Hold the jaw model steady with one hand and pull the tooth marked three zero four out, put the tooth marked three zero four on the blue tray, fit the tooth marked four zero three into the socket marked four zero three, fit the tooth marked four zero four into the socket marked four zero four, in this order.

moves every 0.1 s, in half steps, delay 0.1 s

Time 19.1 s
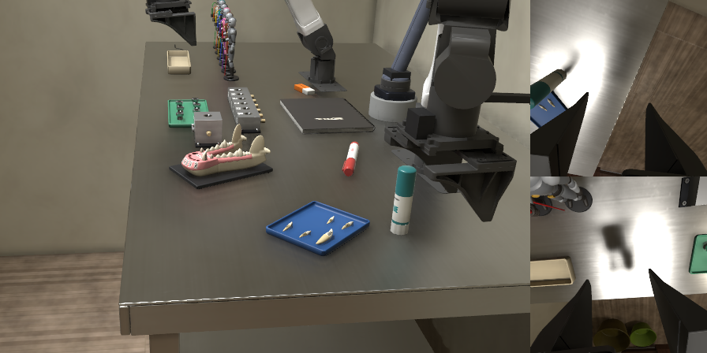C523 R459583638503600500525500403075 L566585427500600499525499403075

hold
R503500493500498502500 L495496505
R505500481501494504500 L488490510496502501500
R511500461499488508500 L473478521492502503500
R519496438498482513500 L455464534489504506500
R525492414497476519500 L439450545485506509500
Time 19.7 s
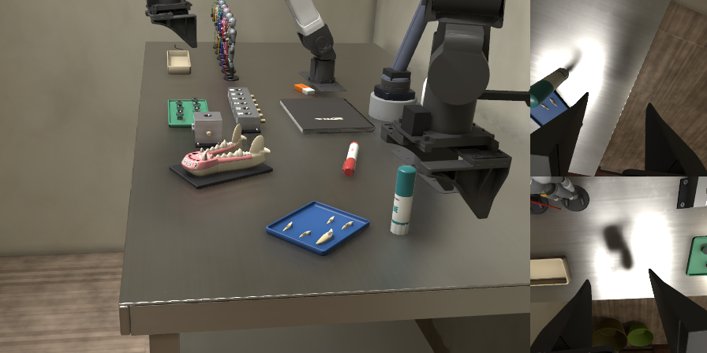C523 R460584633500600500530500405075 L563583429499600497524497403075

R529488399498472521492 L426446554483508509487
R530490393496472523500 L419448561484510511500
R531492389494472523478 L414452566486512513460
R531492389492472522500 L413458568490512512466
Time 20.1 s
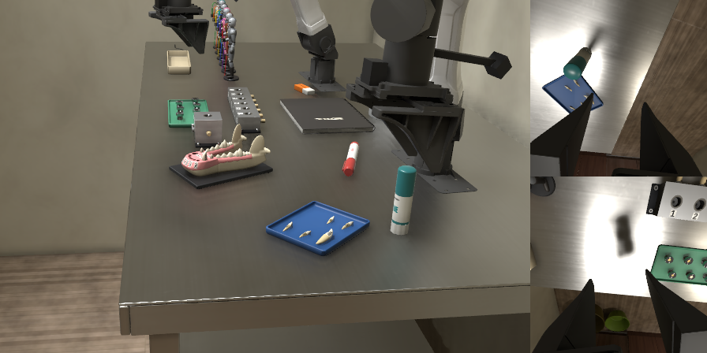C523 R464583616489599497545503411067 L551574438494599488519489402062

R531492389492474522488 L412464566492512512479
R531490389490476522500 L411472571496512511500
R531490389487478521500 L411478573498514511500
R530490385485480519500 L409484573500514510500
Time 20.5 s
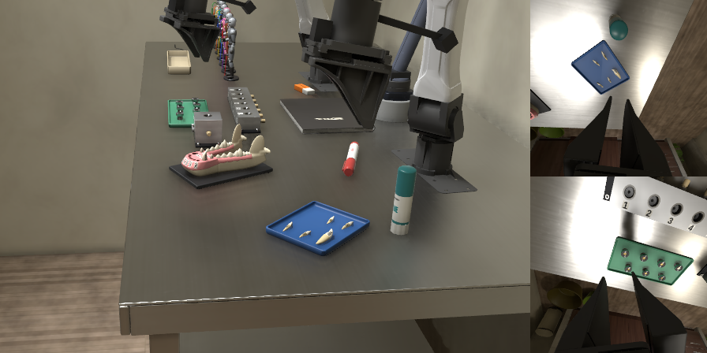C523 R471582591476596488561506421033 L531568453484597484511486402018

R531494377483480519500 L409490571499514508500
R530500373483482517500 L407496569501512508500
R529506379484484515500 L408508565505510503500
R528508383484488515500 L408520563508508501500
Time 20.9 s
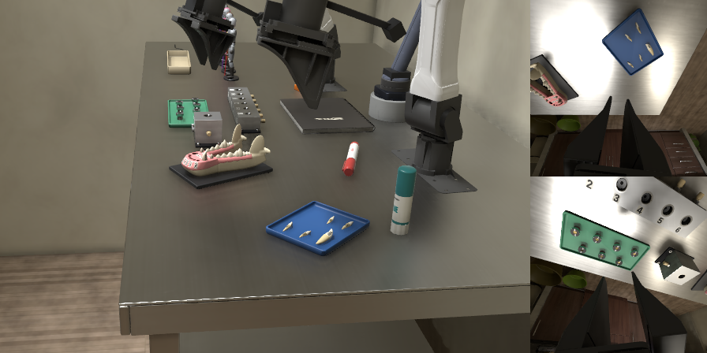C523 R477581569467591474570505429033 L514567467478597487502487401018

R530508385482490513500 L408528563509508496500
R531506381480490514500 L410534565509506496500
R529506377478490512500 L414540566509504494500
R530508375476492512500 L419548567509504492500
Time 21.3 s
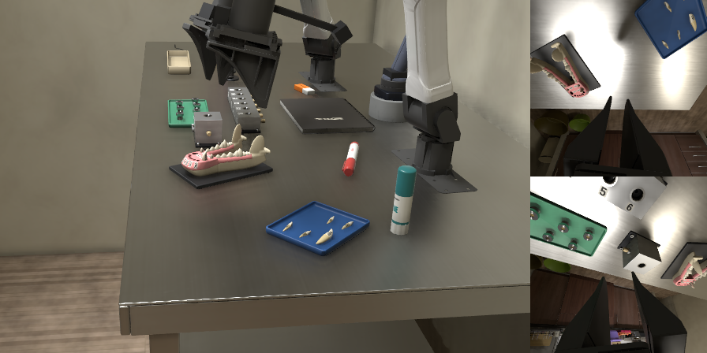C523 R483582547461584461575504433033 L498573479480598494498493400018

R531510379477494510500 L420556565509502492500
R531512389479496508500 L431558557507500493500
R529514399479496508500 L441558547505500495500
R523516423485498507500 L457548534504500497500
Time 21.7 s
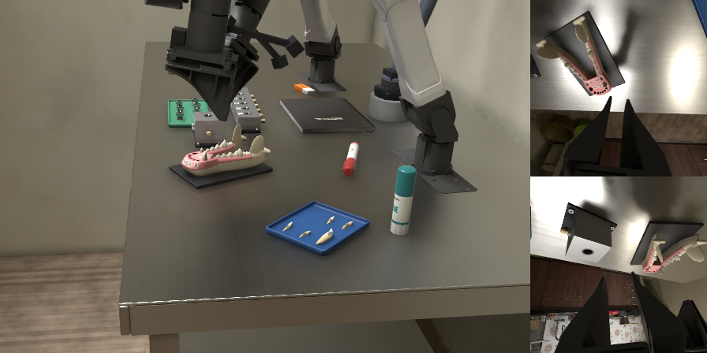C523 R488583525458574448577499436033 L484583491485599499496498400018

R514518445489498504500 L471540521504500497500
R506516464 L482528511
R505514481 L487520506
R502512489
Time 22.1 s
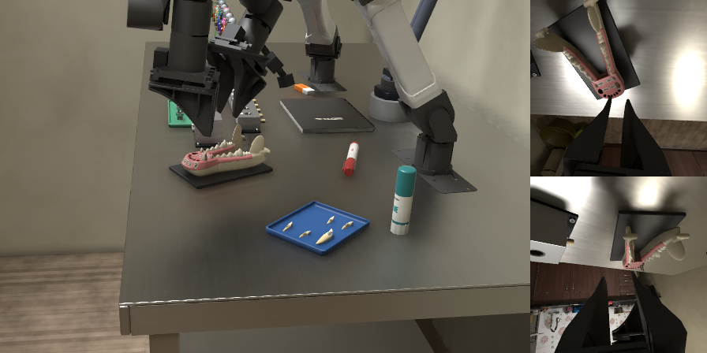C523 R490585516457570443578497438033 L480590494487599500496500400018

hold
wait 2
R505514493 L495510505
R508516488498500498500 L495512505
R512520486 L497516505
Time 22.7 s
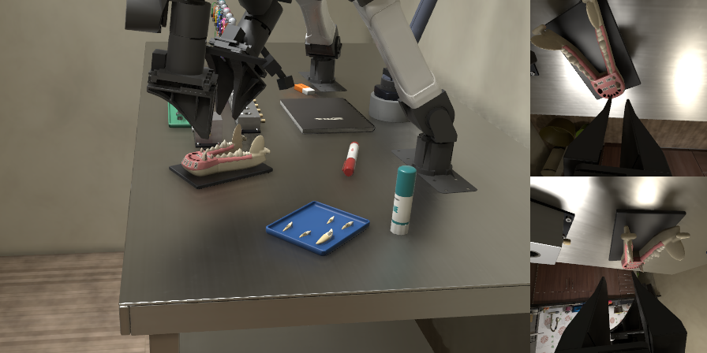C523 R490585516457569442578496438033 L479590494487599500496499400018

R516528485499502496500 L497520507
R518538487 L499526508
R518540487501500496500 L499526508502502500500
R514536487502500498500 L499524506
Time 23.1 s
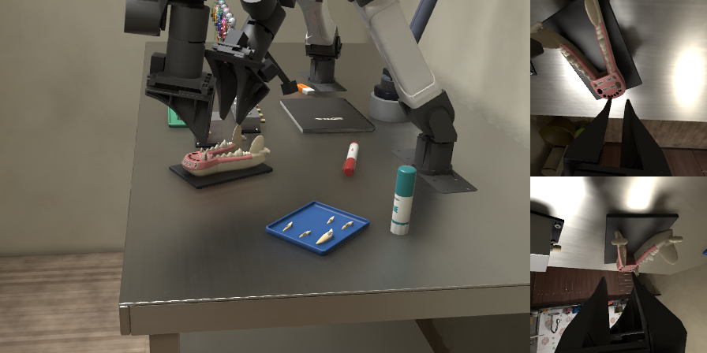C523 R493589514458570442578494437033 L479592494486599500496499400018

R509534492502500498500 L499520506
R505536495504500497500 L499516506
R506536497506500499500
R506532497 L501512506
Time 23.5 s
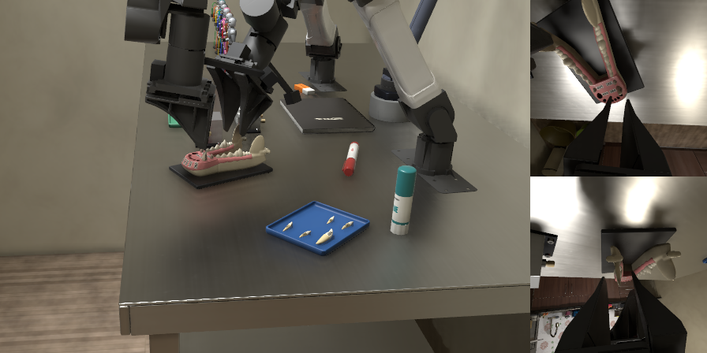C523 R494593513459571442578494437033 L479595495485599500496499400018

R502524498
R502514498502500500466
hold
hold
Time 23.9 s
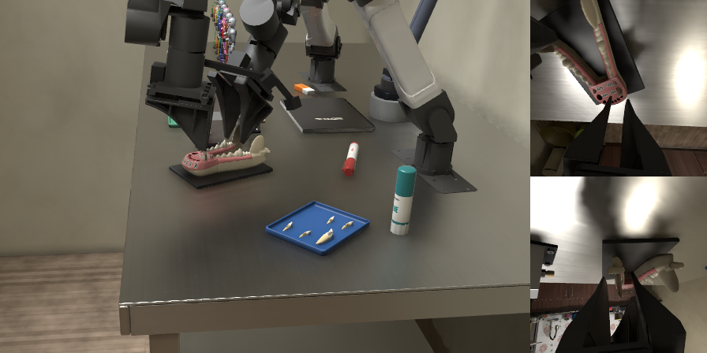C523 R494595513459572444578495437011 L479595495485599500496499400018

hold
hold
R500512498
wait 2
R503524504506500497505
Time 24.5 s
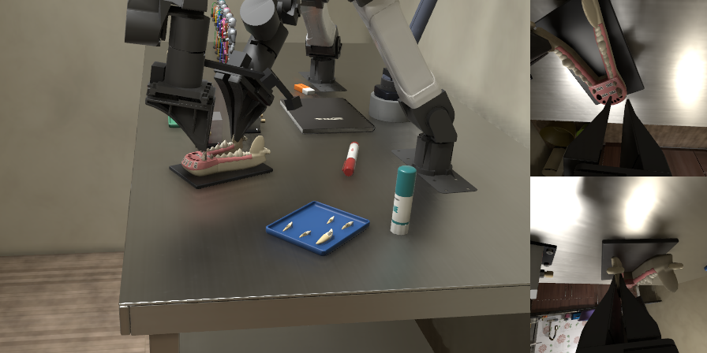C523 R494595513459572443578495437003 L479595495485599500496499400018

R506540513509500496500 L503510506
R514564524517498495500 L503514506
R515592540527498491500 L503516506
R518618554535498490500 L501514506
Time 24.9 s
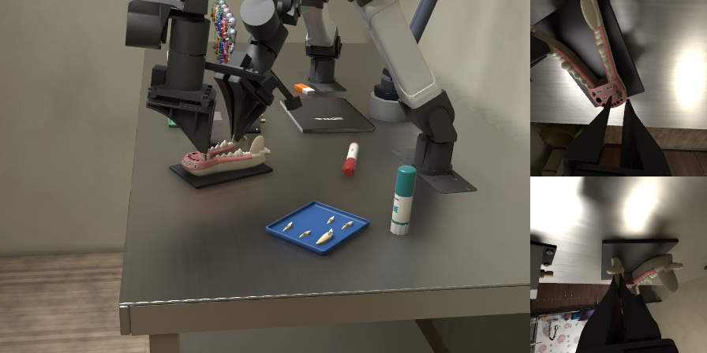C523 R494596513460572443578495438003 L479596495486599500496500400018

R524640567542496486500 L501516506
R526656575548496485500 L501516506
R529666580552496485500 L499514506
R525666583 L499512504
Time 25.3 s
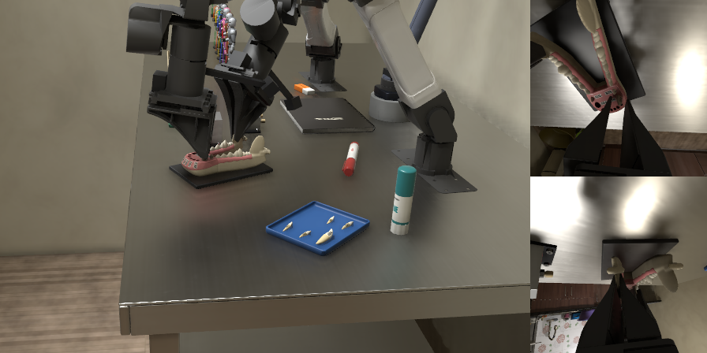C523 R494596513460572444578495438003 L479599495486599500496499400018

R529666582 L499512504
hold
hold
L503508504502500498495
hold
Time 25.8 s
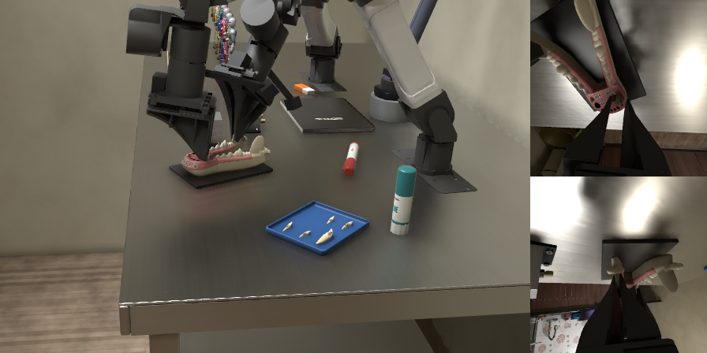C523 R495596513460572444578495438003 L479599495485599500496499400018

L501510506502500498496
L501510506502500498496
L503508506502500498497
hold
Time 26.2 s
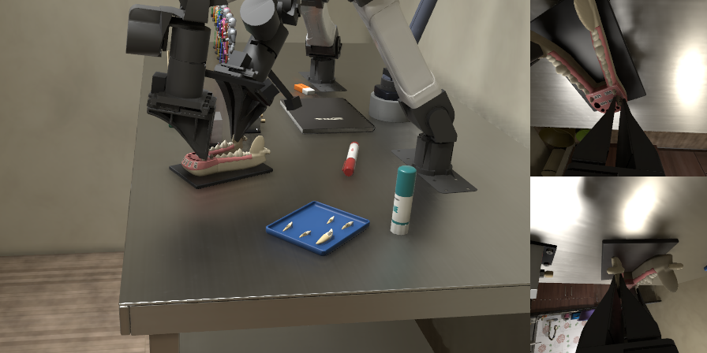C523 R495596513460572444578495438003 L479599495485599500496499400007

L503510506502500498497
hold
R527666583
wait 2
L501506506
L501504504500498500500
L498498502500496502500
L496492499500492502500
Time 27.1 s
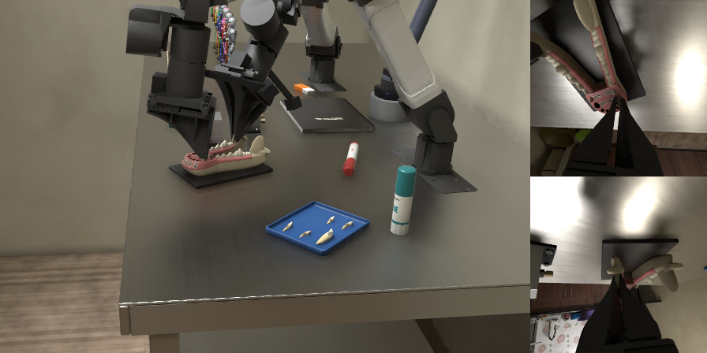C523 R495596513460572444578495438003 L479599495485599499497499400007

L493484497499490504500
L489476496497490507500
L487470494497490509500
L486464492496490511500
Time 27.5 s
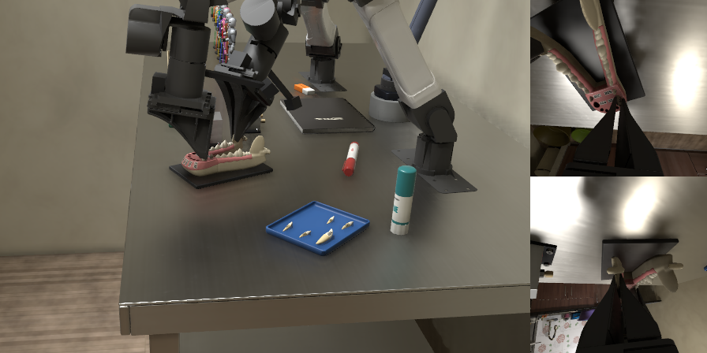C523 R495596513460572444578495438003 L479599494485599498502498400007

L486458492
L486452492496496513500
L484448491
L484444491
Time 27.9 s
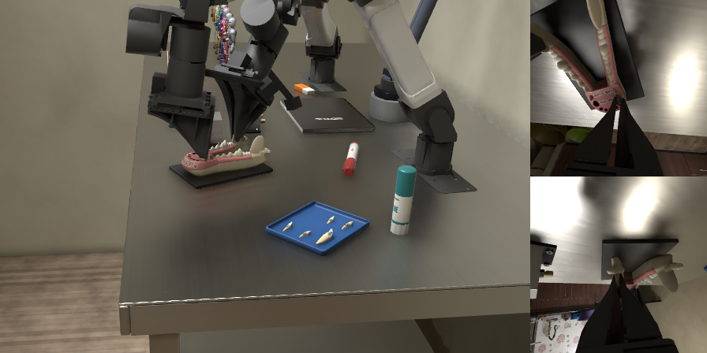C523 R495596513460572444578495438003 L479598494485599498504498400007

L486440490
L488440492
L491444494
L495452493497498507500
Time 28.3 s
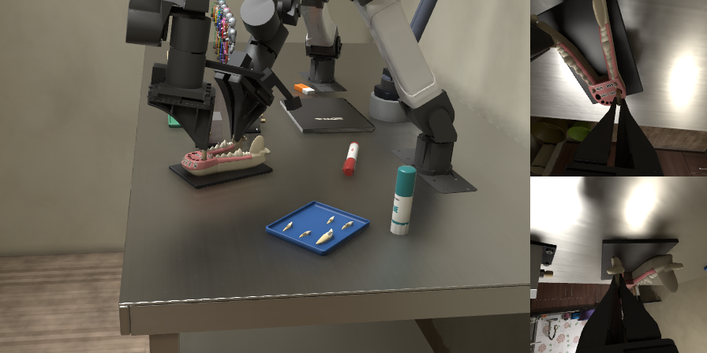C523 R495596513460572443578495438003 L478592494483598497505498400007

L503462495500498498500
L508468499499498496500
L506480499499498496500
L506490497499498494500
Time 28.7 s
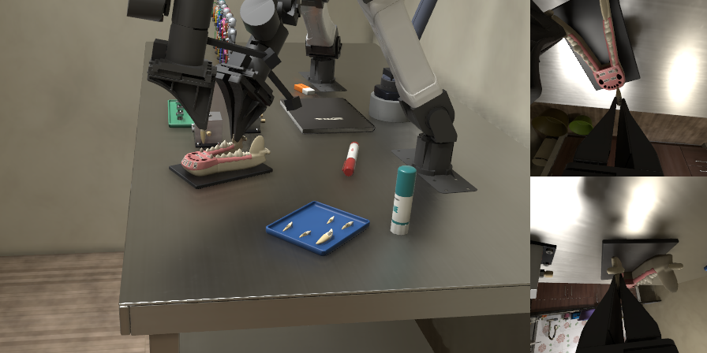C523 R495596513460572443578495438003 L479585494482598497505498400007

L502494498499498496500
R527666583
hold
L500502498
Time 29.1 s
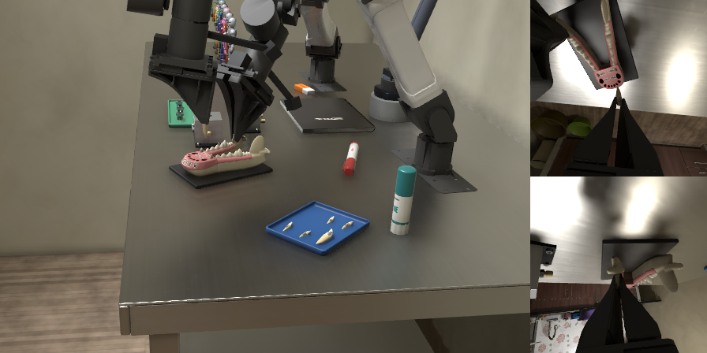C523 R495596513460572443578495438003 L479584494484599497505498400007

R527662581
R523644571544498486500 L505502493498494500500
R518620558537498489500 L512502488498490500500
R516592542527498491500 L523502482494482503500
R509564527519500495500 L532496474491476508500
R508542513511500496500 L540494464488468512500
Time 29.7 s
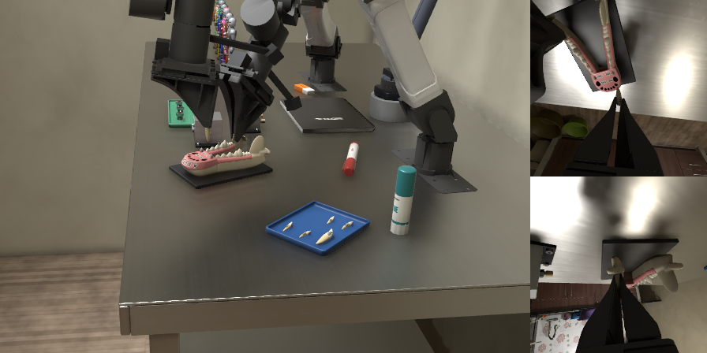C523 R494596513459572443578495438003 L482586492484599494513496401007

R501524504504502499511 L543494458486464515500
R500520502 L547500457486462515500
L548502459488462514500
L548504459488462514500
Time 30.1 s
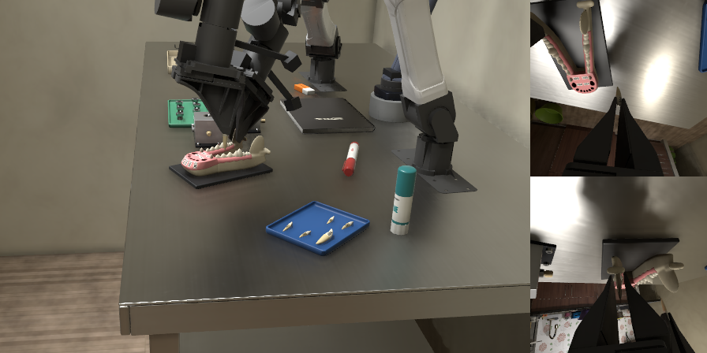C523 R494596513459572444578495437014 L490586484479596482536490407007

R502506500500500498500 L547504457486462515500
R502500498 L548506459487462517500
R506492497498500498500 L546506461487464517500
R500478498496502501500 L546506463487464517500
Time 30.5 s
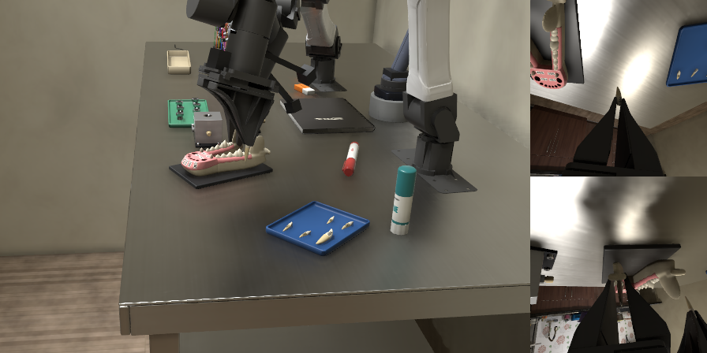C523 R494597513459572444578495437014 L499587477476592469558488420007

R499462496492502501500 L544508464487462517500
R499442496488500502500 L544510464489462516500
R498424498486498502500 L542510464489462516500
R493420507489494504500 L542510462489464516500
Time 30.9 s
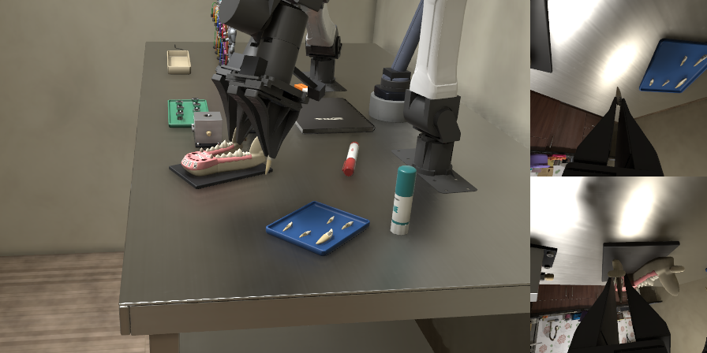C523 R494593513459571443578494437014 L507589470476587457577490437007

R487430521494490503500 L544512462487464517500
R473446541504486501500 L544514464487462517500
R460458560510482500500 L543518468489464516500
R452466574514478501500 L537520471490468514500
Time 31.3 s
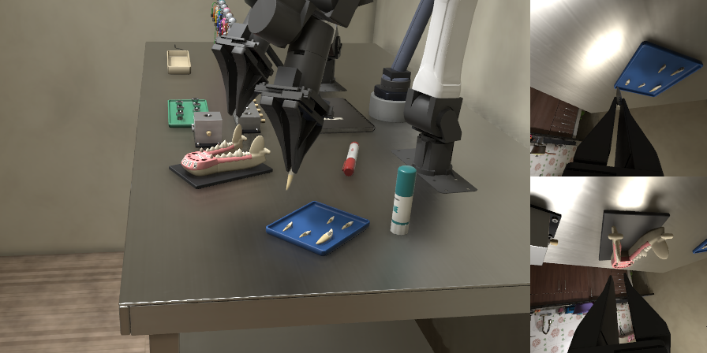C523 R491582517462569438582495443014 L515592463479581445590495458007

R451470580514476501500 L532522476492474512500
R454468581512476500500 L522522484493482507500
R455468579510476500500 L514520489495490505500
R457466579508476501500 L509514492
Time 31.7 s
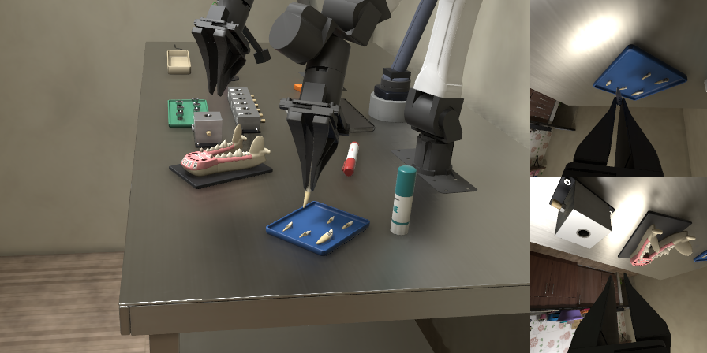C523 R481578531471574440590499456014 L520597459482577439596499471007

R457466579508478501500 L505510495
R458466581506480499500
R457468579504480499500
R460470572500482500500
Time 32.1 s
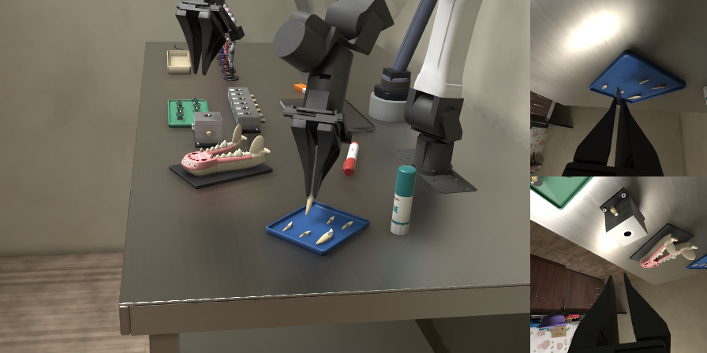C523 R472573545480577440595501470014 L521598459482577438596500472007

R465472563500484500500
R476476549500488500500
R486480535500492500500
R491480520
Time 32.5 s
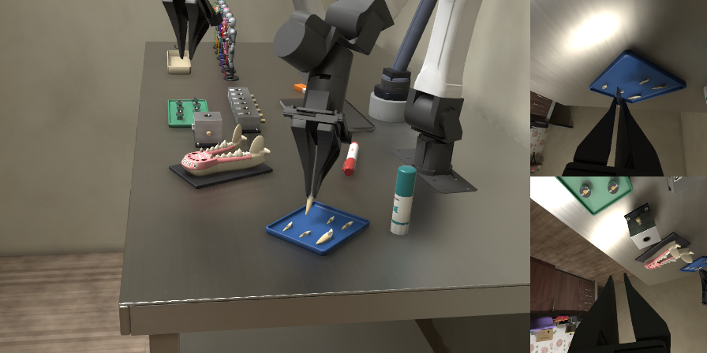C523 R466570556486578439598501479014 L521598459482577438596500472007

hold
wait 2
L504504497
L506506497
L505508495500498498500
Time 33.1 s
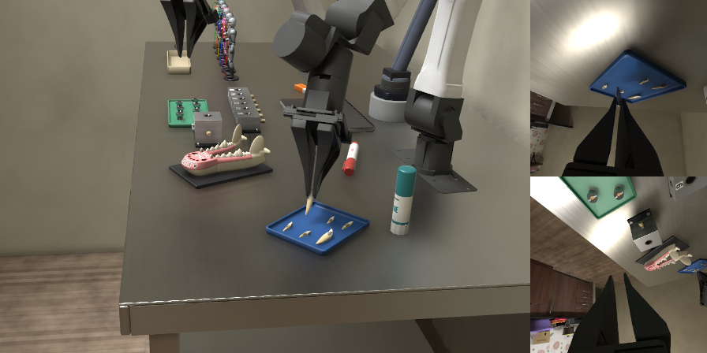C523 R465570557487579439598501480014 L521598459482576438596500472007

L507510493
L507512493500498498500
L507514493500496498500
L505516495
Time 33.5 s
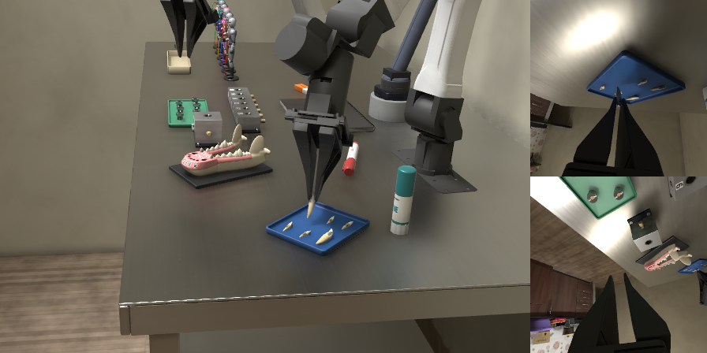C523 R465570557487579439598501480014 L521599458483576438596499473007

L508518497
L508516499
L507514503498498498500
L508516509
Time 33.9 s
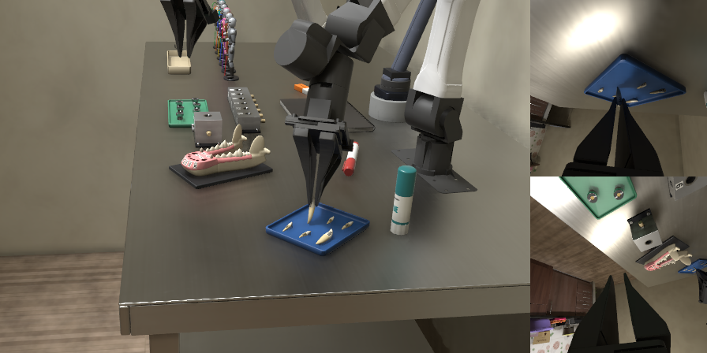C523 R465570557487579439598501480014 L521601457483576437596499473007

L511516514500500498500
L511518518502500498500
L510522523504500497500
L510524525
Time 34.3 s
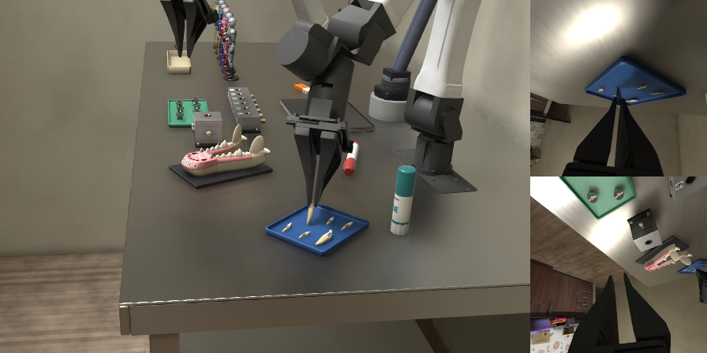C523 R465570557487579439598501480014 L521601457482573434597500474007

L513528526507502495505
L513532528
L513532526
L505522517
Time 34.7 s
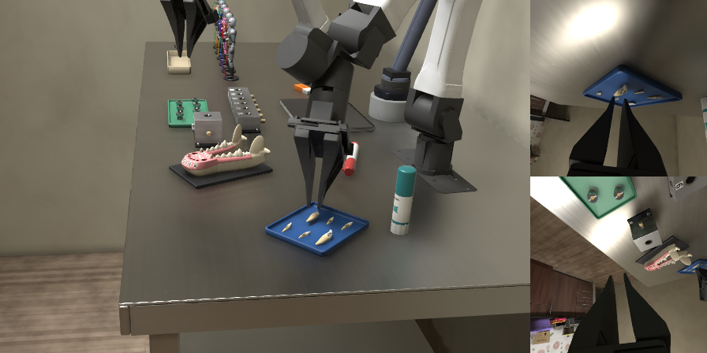C523 R465570557487579439598501480014 L522604460484574435597499475012

L500518514506502499500
L498516513504502499497
L499514508
hold
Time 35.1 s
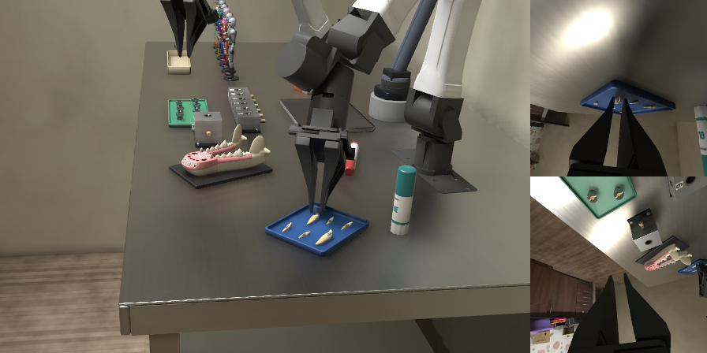C523 R465570557487579439598501480014 L523606461484575436597498474007

L501508504502500502506
L501508506
hold
hold
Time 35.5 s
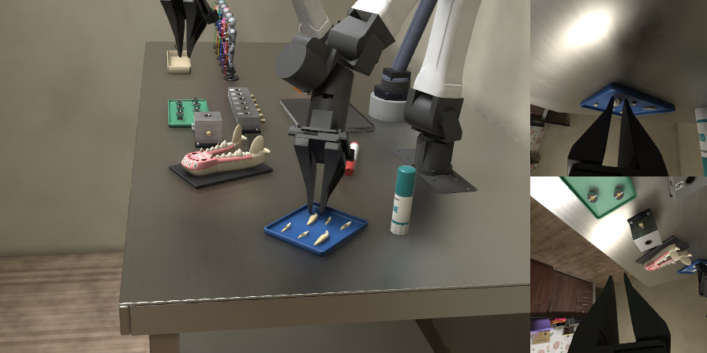C523 R465570557487579439598501480014 L523606461484575436597499474013

hold
L501504506
L499498506504502499500
L496488503
L491480497502506500500
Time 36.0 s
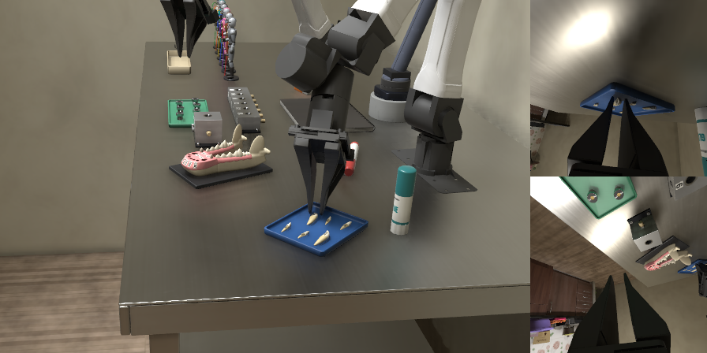C523 R465570557487579439598501480014 L523605462484576437597498474013

L477472484501512504500
L466472471499518504500
L458478461499522504500
L454490459499524504500
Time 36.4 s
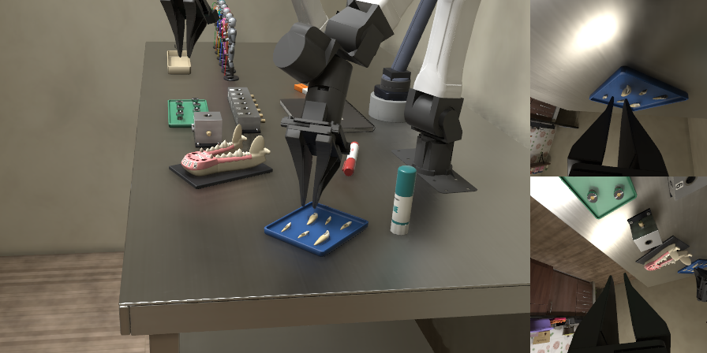C523 R465570557487578439598501480014 L518601457477576439593499464013

L461502464499520504500
L470508471500516502500
L482510481500510500500
L488508488
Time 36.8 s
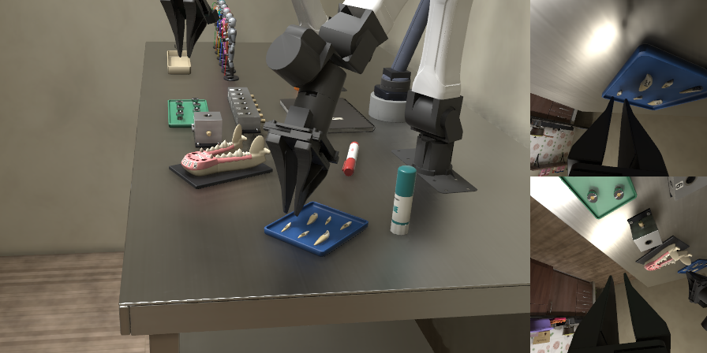C523 R465570557487578439598501480014 L513603453470576442589500454013

L493506493
L495506493
L497506496
hold
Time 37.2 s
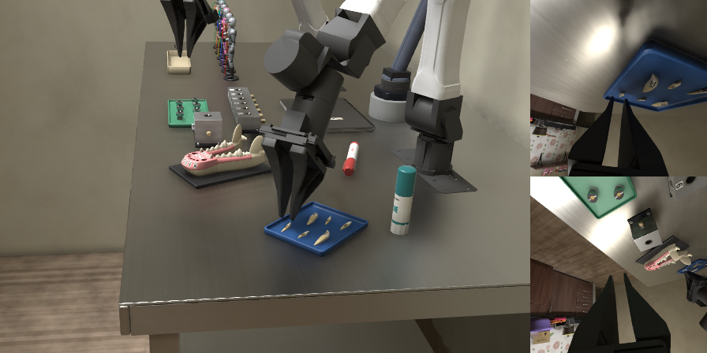C523 R465570557487578439598501480014 L512604452469575441589500454013

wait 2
L502508498
L504508497500502500500
L504510497
L504510497
L504508497500502498500
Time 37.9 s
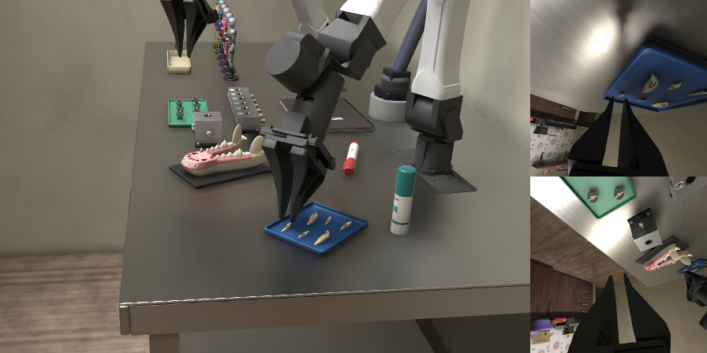C523 R465570557487578439598501480014 L512604451469575441588500453013

hold
L504508499500500500500
L504508499500500500500
hold
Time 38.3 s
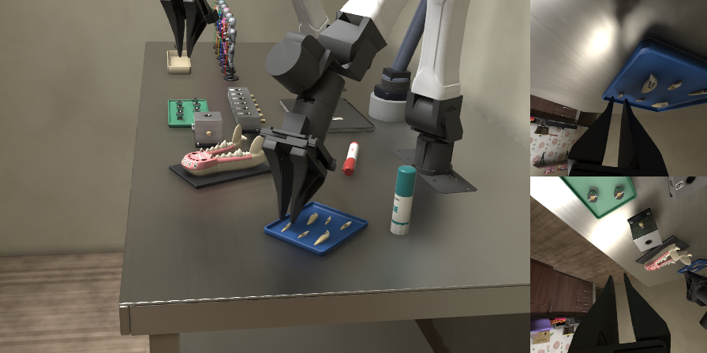C523 R465570557487578439598501480014 L512604451468574441588500453013

L502506502
hold
L504508501
L504508501500500500500
L504510501
L502510500498500502500
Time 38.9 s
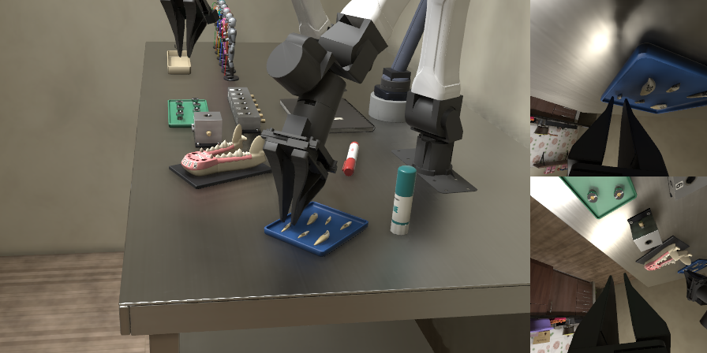C523 R465570557487578439598501480014 L513605451468574441588500453013

L502510500
L504510501
hold
hold
